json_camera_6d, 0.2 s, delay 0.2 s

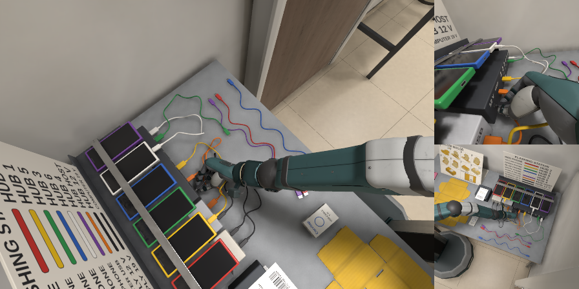R -49 120 680, -56 65 52, -50 -76 42, 0, tips 14 36 125, 16 56 127, 6 45 63. Base. Camera 719, -5 -31 -95
{"arm": {"position": [-0.049, 0.120, 0.680], "rotation": [-0.666, 0.026, -0.745, -0.497, -0.761, 0.417], "gripper": 0.000, "thumb": [0.014, 0.036, 0.125], "index": [0.016, 0.056, 0.127], "middle": [0.006, 0.045, 0.063]}, "base": [0.000, 0.000, 0.000]}

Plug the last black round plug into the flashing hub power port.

{"arm": {"position": [-0.050, 0.121, 0.680], "rotation": [-0.666, 0.027, -0.746, -0.497, -0.761, 0.417], "gripper": 0.000, "thumb": [0.018, 0.052, 0.120], "index": [0.019, 0.039, 0.121], "middle": [0.006, 0.045, 0.063]}, "base": [0.000, 0.000, 0.000]}
